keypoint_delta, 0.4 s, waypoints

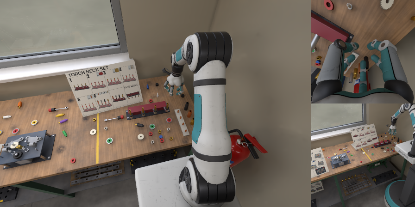R 123 732 662, 0 100 0, 99 0 -15, 46, tips 0 -31 147, 29 -10 147, 18 25 146, -18 25 146, -29 -9 147. Base. Camera 1702, 0 80 60, 100 0 0

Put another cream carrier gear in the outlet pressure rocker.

R464554640499501516499501481t500500500i500500500m500500500r499500501l500500500 B500500500
